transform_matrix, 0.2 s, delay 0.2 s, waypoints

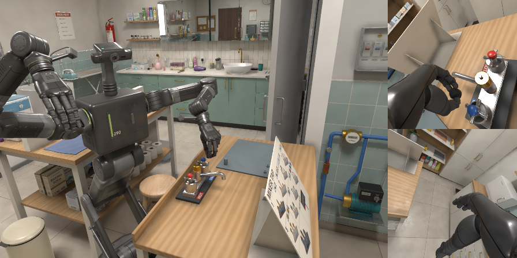R 368 -342 465, 0 0 -100, 100 0 0, 96, tips 15 -12 123, 21 106 124, 4 106 125, -13 107 122, -28 104 102. L 409 213 149, 5 -1 -100, -95 32 -5, 18, tips 15 -31 124, 24 -64 125, 6 -64 125, -10 -42 56, -22 -42 51. Base. Camera 1116 -592 703, -65 66 -37, 72 69 -4
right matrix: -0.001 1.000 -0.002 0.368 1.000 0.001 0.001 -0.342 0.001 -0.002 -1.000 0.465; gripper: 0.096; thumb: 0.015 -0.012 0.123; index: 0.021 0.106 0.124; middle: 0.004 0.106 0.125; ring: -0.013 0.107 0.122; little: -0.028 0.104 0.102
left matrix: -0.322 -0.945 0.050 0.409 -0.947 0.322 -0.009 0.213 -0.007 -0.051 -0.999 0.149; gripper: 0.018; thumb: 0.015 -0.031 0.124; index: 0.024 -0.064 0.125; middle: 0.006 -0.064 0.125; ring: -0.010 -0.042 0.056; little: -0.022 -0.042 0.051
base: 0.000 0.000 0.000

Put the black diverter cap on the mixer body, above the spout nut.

left matrix: -0.412 -0.910 0.049 0.400 -0.911 0.411 -0.018 0.165 -0.004 -0.052 -0.999 0.155; gripper: 0.003; thumb: 0.017 -0.048 0.119; index: 0.022 -0.055 0.122; middle: 0.006 -0.057 0.122; ring: -0.011 -0.043 0.056
